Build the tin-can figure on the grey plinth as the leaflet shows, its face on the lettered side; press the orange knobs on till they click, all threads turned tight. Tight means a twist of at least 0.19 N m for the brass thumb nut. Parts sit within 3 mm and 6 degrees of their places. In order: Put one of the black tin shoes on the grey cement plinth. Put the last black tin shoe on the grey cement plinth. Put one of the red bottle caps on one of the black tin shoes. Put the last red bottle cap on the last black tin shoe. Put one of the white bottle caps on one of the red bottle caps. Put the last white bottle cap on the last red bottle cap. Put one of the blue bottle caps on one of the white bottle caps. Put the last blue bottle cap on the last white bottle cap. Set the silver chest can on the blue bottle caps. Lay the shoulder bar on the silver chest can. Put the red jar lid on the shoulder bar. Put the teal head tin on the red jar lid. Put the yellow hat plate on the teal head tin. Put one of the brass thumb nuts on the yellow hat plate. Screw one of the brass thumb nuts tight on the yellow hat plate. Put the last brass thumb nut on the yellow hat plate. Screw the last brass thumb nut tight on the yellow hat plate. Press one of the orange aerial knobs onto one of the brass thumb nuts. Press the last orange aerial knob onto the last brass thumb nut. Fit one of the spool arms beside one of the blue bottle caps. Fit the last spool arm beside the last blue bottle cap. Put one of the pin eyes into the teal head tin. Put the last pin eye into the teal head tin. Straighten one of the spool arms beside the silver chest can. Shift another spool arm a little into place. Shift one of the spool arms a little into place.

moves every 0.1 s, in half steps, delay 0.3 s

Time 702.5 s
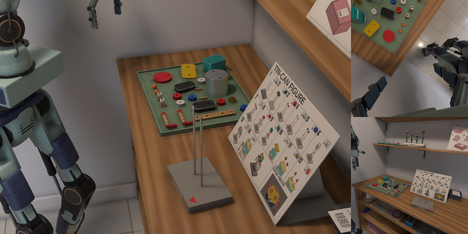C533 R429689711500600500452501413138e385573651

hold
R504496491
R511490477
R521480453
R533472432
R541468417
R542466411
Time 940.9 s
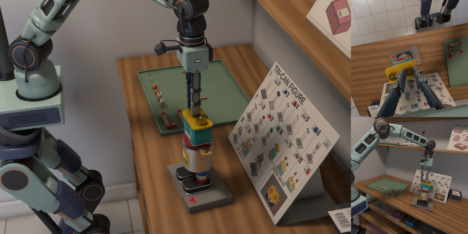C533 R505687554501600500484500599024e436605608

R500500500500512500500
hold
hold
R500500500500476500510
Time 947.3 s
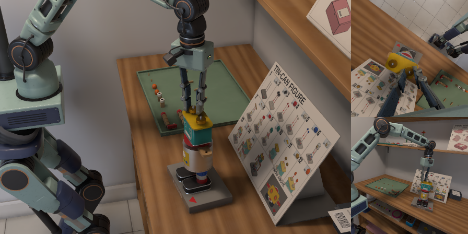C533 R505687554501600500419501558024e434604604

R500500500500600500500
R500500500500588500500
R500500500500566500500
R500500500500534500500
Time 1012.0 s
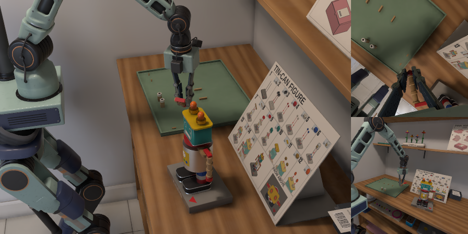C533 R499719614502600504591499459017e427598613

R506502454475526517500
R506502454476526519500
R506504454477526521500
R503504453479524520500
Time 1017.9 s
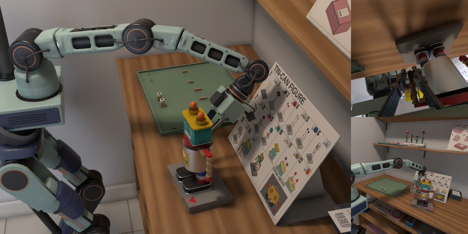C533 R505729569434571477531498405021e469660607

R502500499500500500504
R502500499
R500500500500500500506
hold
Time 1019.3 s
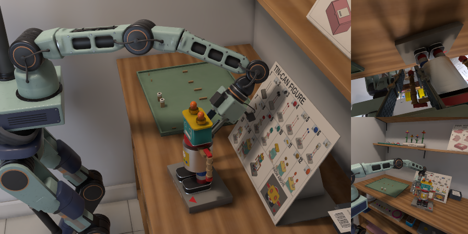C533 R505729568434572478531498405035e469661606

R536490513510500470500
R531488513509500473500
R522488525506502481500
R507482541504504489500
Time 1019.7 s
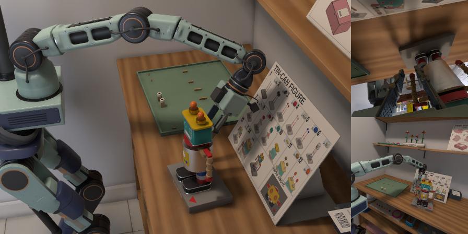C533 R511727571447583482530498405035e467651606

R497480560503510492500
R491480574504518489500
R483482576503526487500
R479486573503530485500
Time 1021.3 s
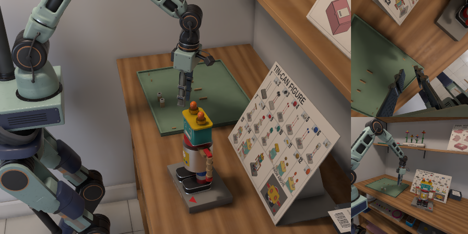C533 R498722624492600503460499408032e434602627

R466514569491532487500
R467514564489532488500
R466516565489532488500
R466516566487532488500
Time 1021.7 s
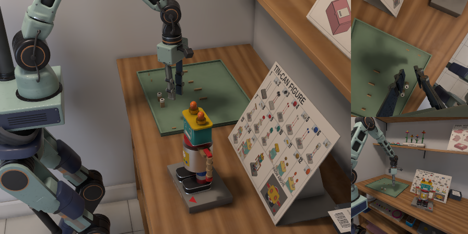C533 R491725639504600497439500421032e424597636

R469518563487532488500
R470520560488528490500
R470520560490522494500
R471522562493518495500
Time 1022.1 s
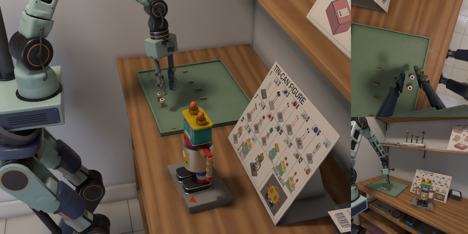C533 R483728653511599487422500437032e417596647

R475520553495512496500
R482514536497506499500
R493508517
R498504505
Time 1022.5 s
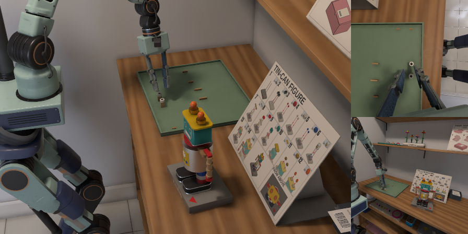C533 R477733666513597478413500450032e413600661

hold
hold
R500514500
R500528500502500499500
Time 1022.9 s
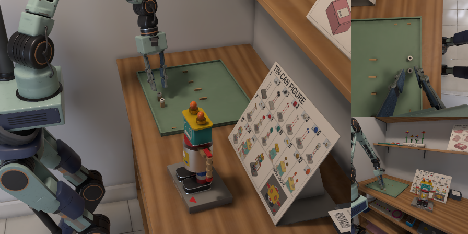C533 R475734670512597477412500452032e412602665

R501532497
R501522497
R500512500
hold
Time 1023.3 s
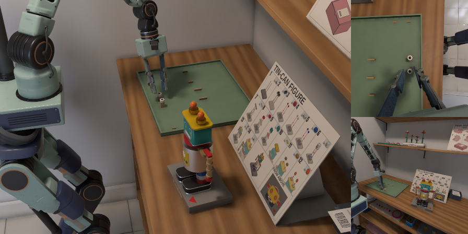C533 R475737670512597478412500452032e413603666

R500500500
R500498500502500499468
hold
hold
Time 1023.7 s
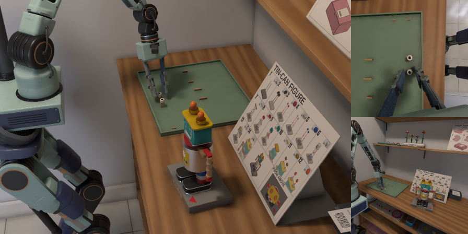C533 R476741669513597478412500452032e415605668

hold
hold
hold
hold
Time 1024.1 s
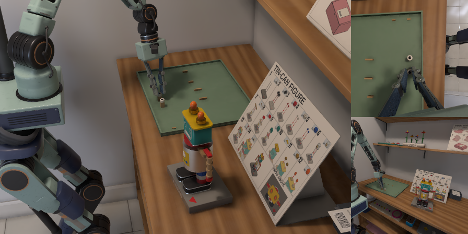C533 R476740669513597479412501452016e415604667

hold
R500482500
R499460498
R499436489501502502500
R500424478503506505500
R501428462507512510500
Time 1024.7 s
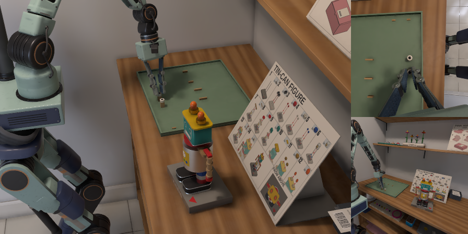C533 R476739669513597479412501452015e414604666

R501440448511518512500
R501454441514522513500
R500464439517526516500
R500472439519528515500
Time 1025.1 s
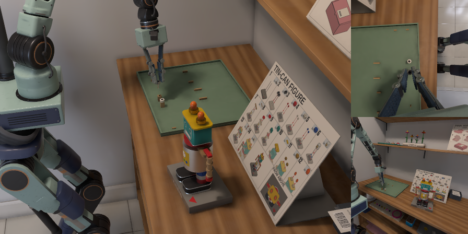C533 R475724665509598481410500456015e409596656

R500476439521528514500
R500478439521528514500
R500480439522528513500
R502482438522530511500
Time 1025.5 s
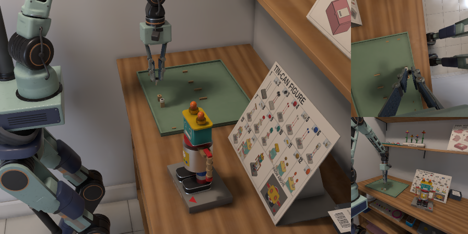C533 R476716652496600494404495473015e410592644

R502484438522530509500
R502484438522530509500
R501486436522530509500
R500488439523530506500
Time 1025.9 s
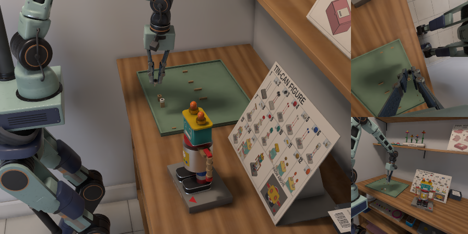C533 R476711638487598512401488492015e413592636

R502488438522530504500
R502488438522530504500
R503490440524530503500
R503492440523530502500
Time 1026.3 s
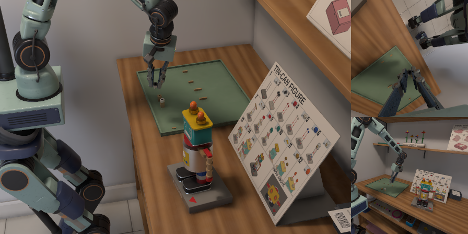C533 R476708625487594532402482512015e418593629

R503492440522530500500
R502492438522532500500
R504492437523532497500
R505492439523532497500
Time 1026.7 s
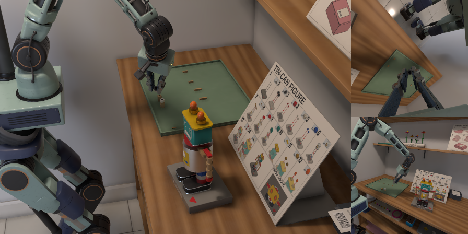C533 R477706612494586550407477530015e423595621

R504494442521532496500e525522456
R504494442521530496500
R506494441521532494500
R505496439521532492500
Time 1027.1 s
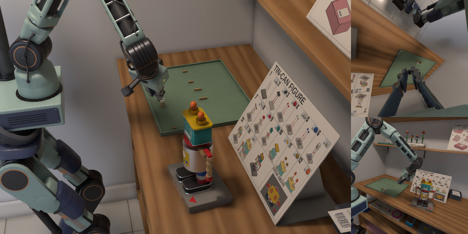C533 R477704598509576564416471546015e428599610

R504496442521532492500
R506496441519532493500
R506496441518532491500
R507496443518532491500
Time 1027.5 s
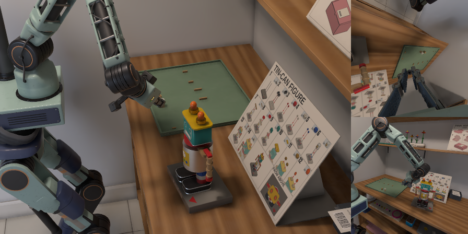C533 R478702585528565571427466560015e432604600

R507496443519532488500
R508496440519534488500
R508496440516534487500
R509496442514534488500
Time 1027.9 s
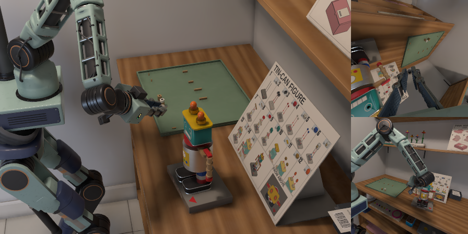C533 R480701573549552570441461570015e432608589

R509496442514532488500
R509498437514532488500e495524464
R510500432513530486500e497528463
R516498429510526488500e497528463
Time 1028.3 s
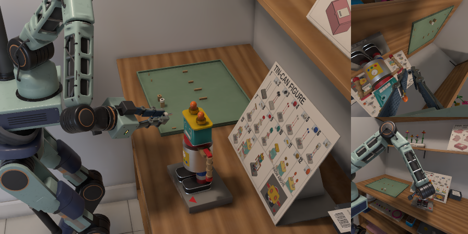C533 R481700560569538561455456578015e430613580

R519498427507522492500
R523500443504512495500
R523500466501506497500
R517500485
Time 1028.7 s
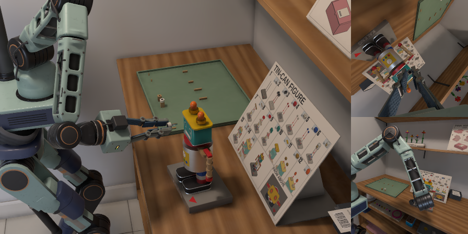C533 R484700545584526548468452582015e429618572

hold
hold
hold
hold
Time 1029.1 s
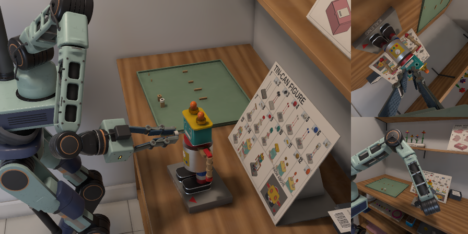C533 R488700536587523543472451583015e430622568

R503500501
R506498499
R509498500
R509498500502502499500
R507500501
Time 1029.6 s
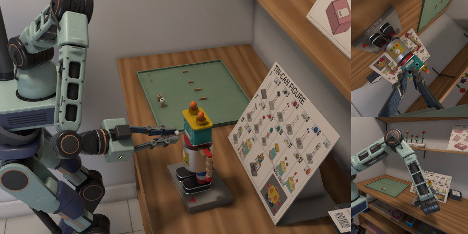C533 R488700537587523543472451583015e430622568

R505500502
R506500504
R506500504
R505500502
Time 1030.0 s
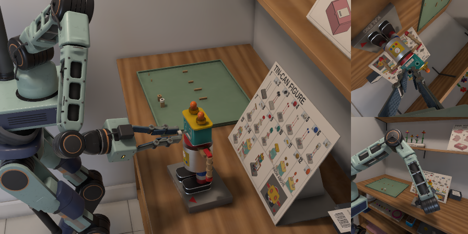C533 R490700537588523543473451583015e430622568

R507500501
R508500503
R509500504
R509500504
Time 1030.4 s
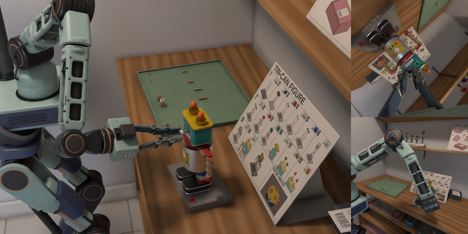C533 R491699537588522543473451583015e430622569

R509500504
R508500503
R510500502
R511500504
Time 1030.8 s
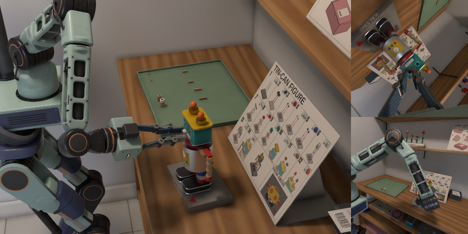C533 R493700538588523543473451583015e431622569

R509500504
R505500502
R503500501
hold
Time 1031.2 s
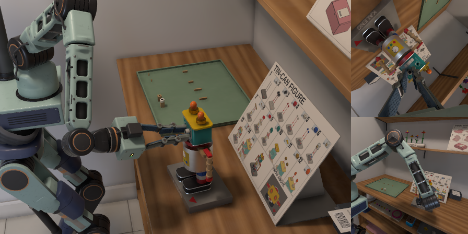C533 R495700538588523543472451583015e431622570

hold
R500500500500500500514
hold
hold
hold
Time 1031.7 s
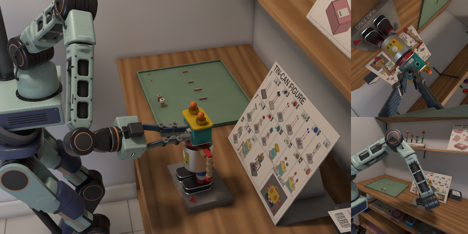C533 R496700539588522543473451583015e432622570

hold
hold
R485496492
R466490486498498501500
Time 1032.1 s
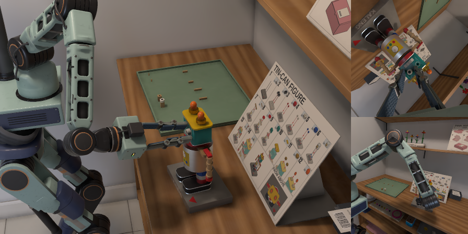C533 R496700539588522543473451583029e432622570

R445488494497496504500
R439490513495494507500e487480509
R444496540490488512500e494470528
R458502564488482517500
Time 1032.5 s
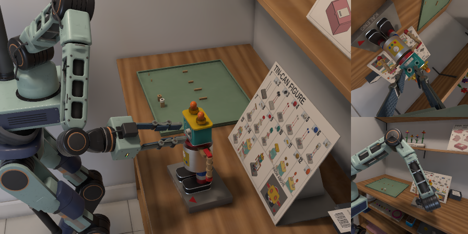C533 R492699537587523543472451583029e430621569

R473508574484478522500
R481510577480476523500
R487512576481476525500
R491514574481476525500
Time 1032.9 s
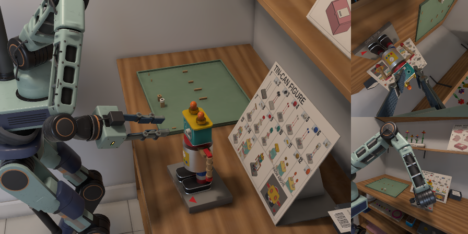C533 R481698545582533547470454584029e428614575

R494514572479478524500
R495514574477478525500
R495514574479478524500
R498516571479480524500
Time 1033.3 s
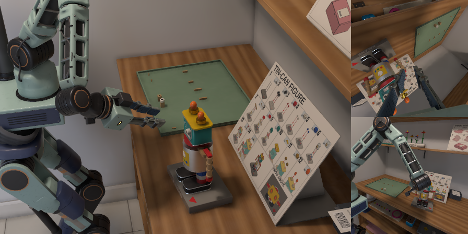C533 R478701563564555554463461584029e427605589

R498516571477480525500
R499516572476480523500
R501516572476482523500
R501518572476482523500
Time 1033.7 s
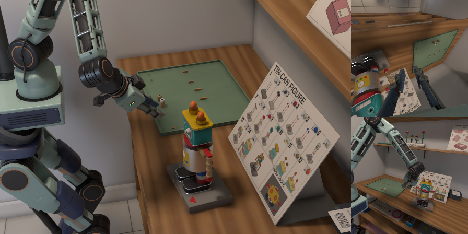C533 R477704579544574551457468584029e423597604

R501518573476482523500
R501518573476484523500
R503518572473484523500e494500555
R503520572473484523500
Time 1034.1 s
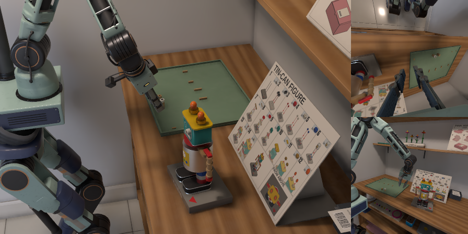C533 R477708594523588541450474583029e417592617

R502522575473484523500
R502522571473486523500
R503522572473486523500
R504524574472488521500
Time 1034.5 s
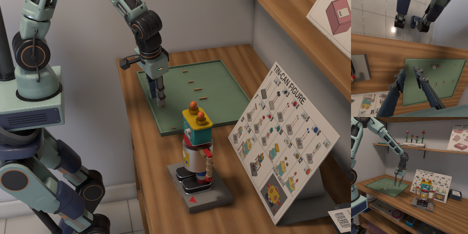C533 R478712610503597524444481581029e416592629

R505524572472488521500
R503526572471488522500
R502528571470488520500
R502530571472488519500
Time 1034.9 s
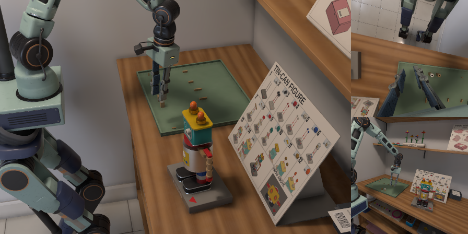C533 R478717626485599503439488578029e420596643

R503530568475490517500
R504532565476492514500
R500536567481494512500
R500542570485496510500
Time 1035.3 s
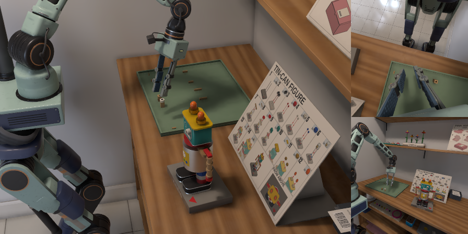C533 R479723641471594480433495574029e426607661

R500538554491498505500
R498530537
R498512514500500500500
R500504504
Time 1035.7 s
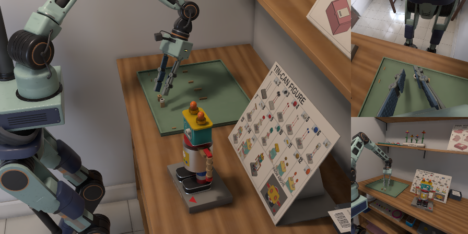C533 R479731656464587466431500572029e431621675

hold
R500500500
R499502498
R499514498502500499500
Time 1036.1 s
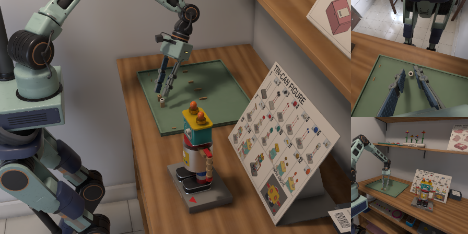C533 R479734659464586465430500572029e432625678

R500528500
R502530499502500499500
R501524497
R499512498
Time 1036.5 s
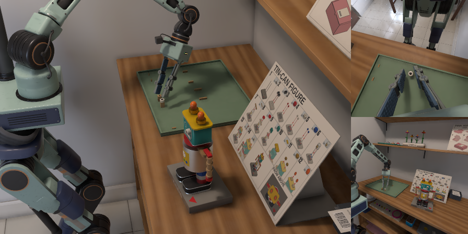C533 R479735659464587465430500572029e432625678

hold
hold
R500500500500502500471
hold
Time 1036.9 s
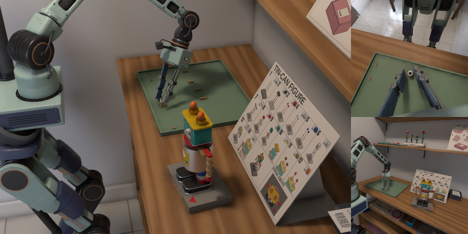C533 R479740659464587466430500572029e433628679

hold
hold
hold
hold
